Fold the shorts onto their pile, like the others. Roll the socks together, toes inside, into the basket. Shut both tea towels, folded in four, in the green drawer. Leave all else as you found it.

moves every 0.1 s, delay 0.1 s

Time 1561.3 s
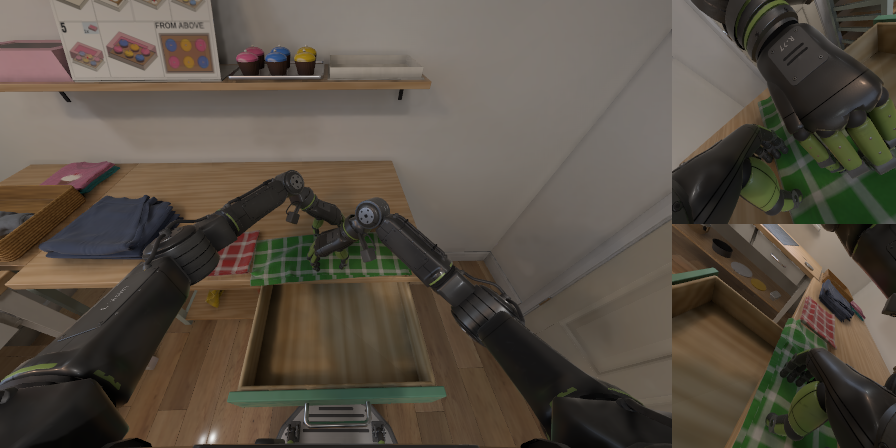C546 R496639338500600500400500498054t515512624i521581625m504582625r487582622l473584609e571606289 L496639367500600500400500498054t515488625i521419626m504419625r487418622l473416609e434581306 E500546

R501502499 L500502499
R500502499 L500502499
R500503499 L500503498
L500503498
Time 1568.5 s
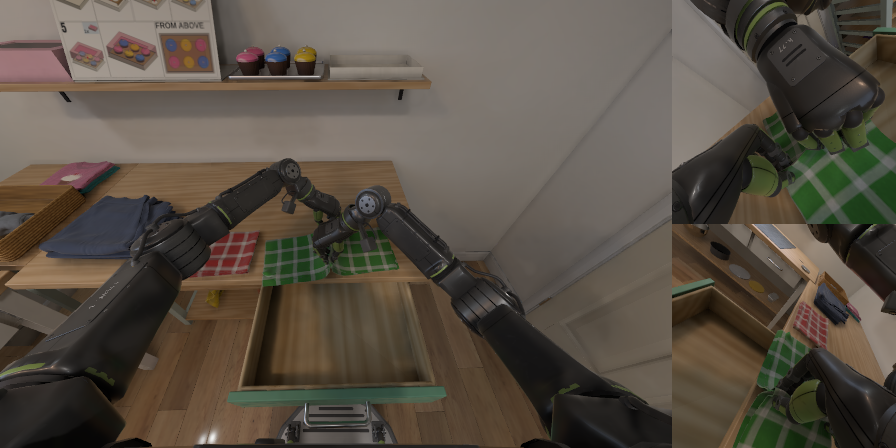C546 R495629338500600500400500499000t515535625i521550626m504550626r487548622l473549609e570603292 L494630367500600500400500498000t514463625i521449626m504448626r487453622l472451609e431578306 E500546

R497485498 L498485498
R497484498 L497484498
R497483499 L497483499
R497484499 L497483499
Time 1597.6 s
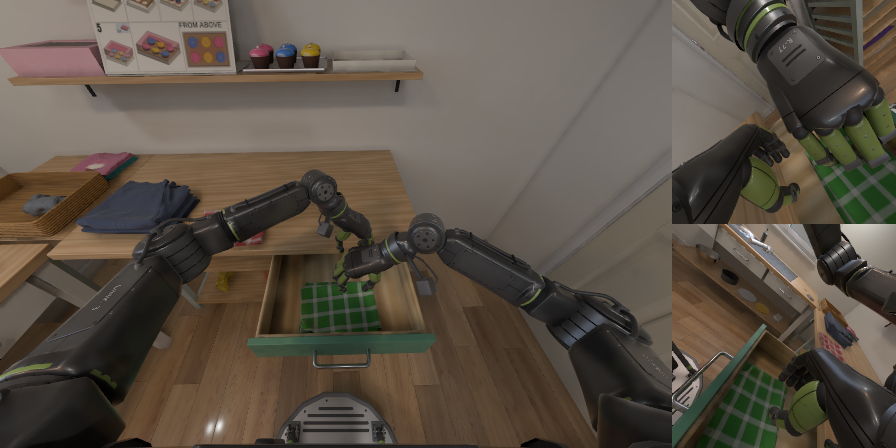C546 R511627316487599500401487498038t515520624i521573625m504573625r487573622l473575609e602595281 L511626344488599500401488499038t515480624i521427626m504427625r488427622l472425609e428580307 E500546

B527554500
L501499498 B528557500
R501499499 B528558500
B528557500
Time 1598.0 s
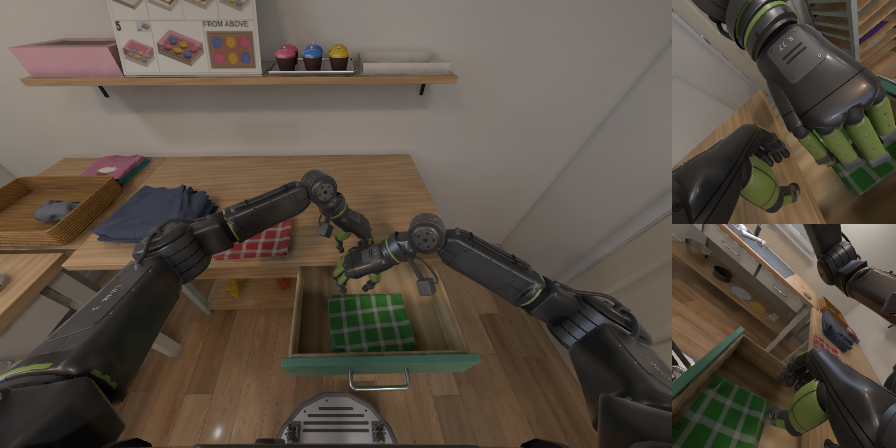C546 R512627315488599500401488498038t515520624i521573625m504573625r487573622l473575609e604595279 L512627344488599500401488499038t515480624i521427626m504427625r488427622l472425609e431580306 E500546

B526554500
B524548500
B520541500
B516531500
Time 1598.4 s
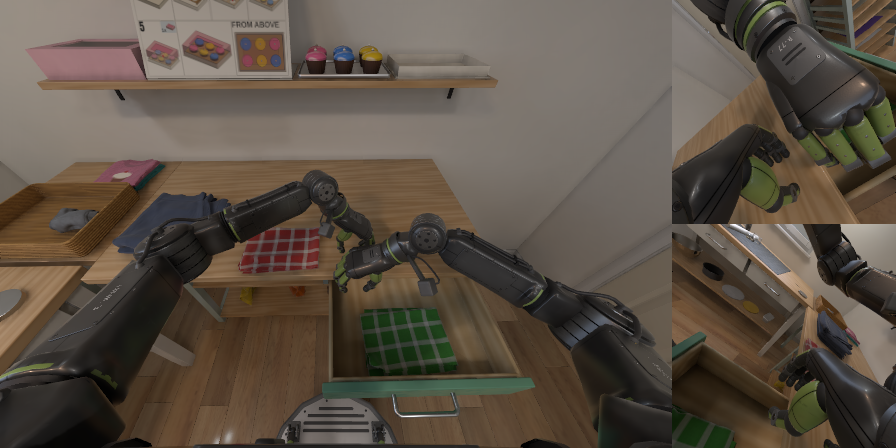C546 R513627315488599500401488498038t515520624i521573625m504573625r487573622l473575609e604595280 L513627343489599500401489499038t515480624i521427626m504427625r488427622l472425609e430580306 E500546

B510521500
B505510500
hold
hold
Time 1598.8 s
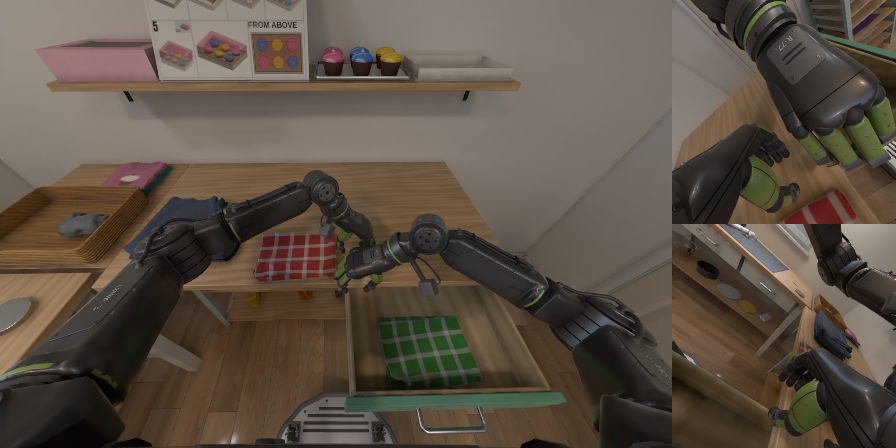C546 R514627314488599500401488498038t515521624i521573625m504573625r487573622l473575609e606595278 L513627343489599500401489499038t515480624i521427626m504427625r488427622l472425609e433580305 E500546

hold
hold
hold
hold
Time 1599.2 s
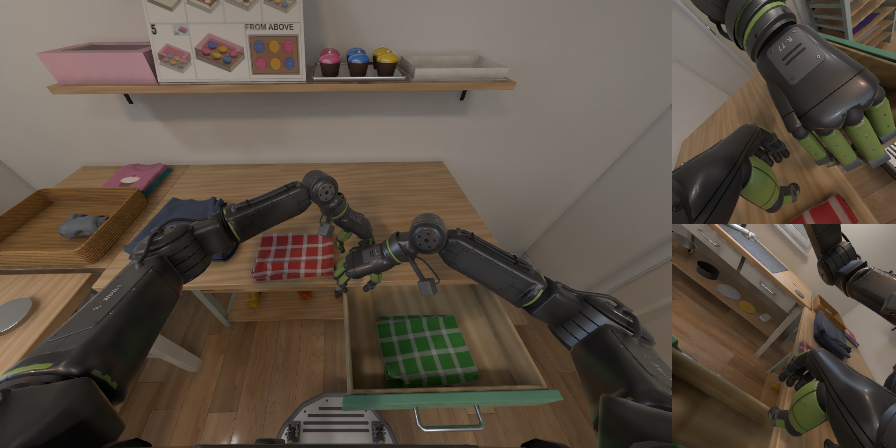C546 R512627315487599500401487498038t515520624i521573625m504573625r487573622l473575609e604595279 L512627344488599500401488499038t515480624i521427626m504427625r488427622l472425609e430580306 E500546

hold
hold
hold
R496499505t500497500i500503500m500503500r500503500l500504500 L496499505t500502500i500498500m500498500r500498500l500497500
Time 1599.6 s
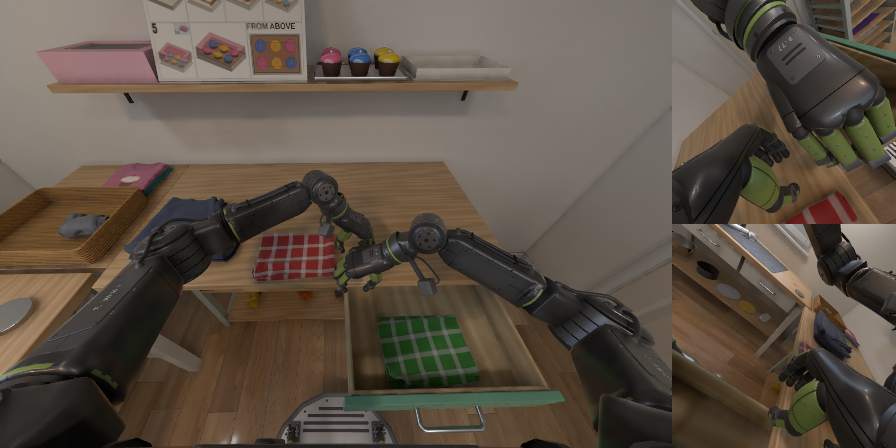C546 R513627315488599500401488498038t515520624i521573625m504573625r487573622l473575609e604595279 L512627344488599500401488499038t515480624i521427626m504427625r488427622l472425609e431580306 E500546

R491499512 L491499512t500503500i500497500m500497500r500497500
R489499515r500503500 L489499515500500501500
R490499515500500501500 L490498515t500501500
R491499515 L491498514
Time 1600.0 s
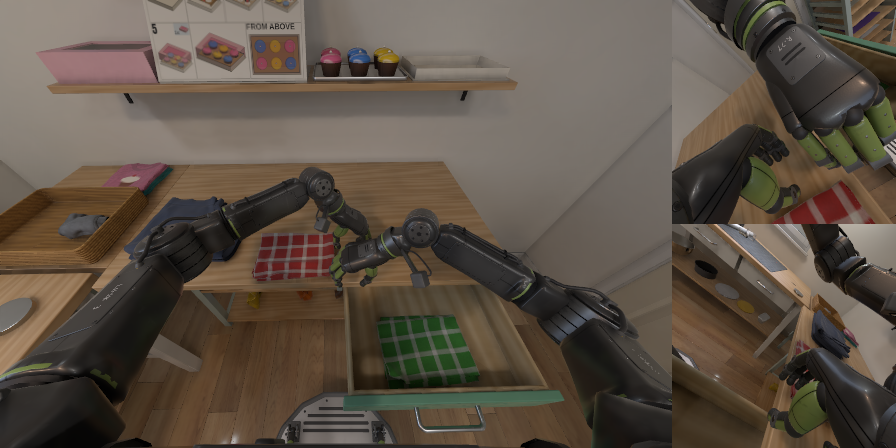C546 R510627319488599500401488498043t515518624i521576625m504576625r487576622l473579609e601595282 L509627348487599500401487499043t515482624i521424626m504424625r488424622l472422609e432579306 E500546

R491499514 L490498514500499501500
R490498514 L490499514
R490499514 L491499514
R490502512501500501500 L491501512500500501500
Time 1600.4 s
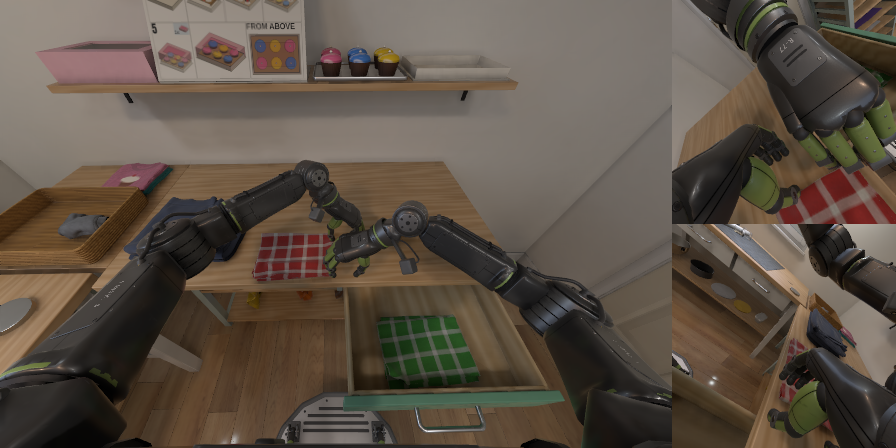C546 R506627327487599499401487498044t515518624i521576625m504576625r487577622l473579609e594595287 L505627356486599499401486498043t515482624i521424626m504424625r488424622l472422609e434577307 E500546

R490504510 L490503510
R491504509500500501500 L490504508500500501500
R490504508500500502500 L490505508501500501500
R490505508 L490505509501500501500
